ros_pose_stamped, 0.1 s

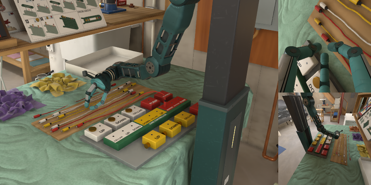R 454 146 885, 7 70 -71, 8 -72 -69, 15, tips 0 -16 152, 14 8 153, -14 8 153. Base. Camera -490 1075 1549, 53 -74 -42, -81 -59 2
pose: {position: {x: 0.4544, y: 0.1459, z: 0.8853}, orientation: {x: -0.925, y: -0.023, z: -0.046, w: 0.376}}
gripper: {position: 0.0154}
thumb: {thumb_x: 0.0000, thumb_y: -0.0161, thumb_z: 0.1525}
index: {index_x: 0.0139, index_y: 0.0080, index_z: 0.1528}
middle: {middle_x: -0.0137, middle_y: 0.0079, middle_z: 0.1528}
base: {forward: 0.0000, left: 0.0000, turn_left: 0.000}

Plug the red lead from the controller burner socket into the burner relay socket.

pose: {position: {x: 0.4544, y: 0.1484, z: 0.8788}, orientation: {x: -0.925, y: -0.001, z: -0.001, w: 0.381}}
gripper: {position: 0.0155}
thumb: {thumb_x: 0.0000, thumb_y: -0.0154, thumb_z: 0.1520}
index: {index_x: 0.0139, index_y: 0.0082, index_z: 0.1529}
middle: {middle_x: -0.0139, middle_y: 0.0082, middle_z: 0.1530}
